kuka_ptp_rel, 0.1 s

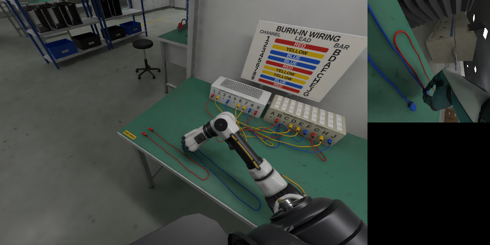R joints 6 36 116 78 -82 -103, 442 -227 857, 58 20 -79, -36 93 -4, 1, tips 16 35 123, 16 58 124, 7 44 63, -10 42 56, -22 41 51. Torso joints 334. Base. Head -25 44. Camera 87 -39 1435, 62 -30 -73, -42 -91 2

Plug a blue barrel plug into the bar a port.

PTP_REL {A1 1.63, A2 2.57, A3 0.74, A4 0.47, A5 -0.07, A6 2.99}
GRIP(0.5)
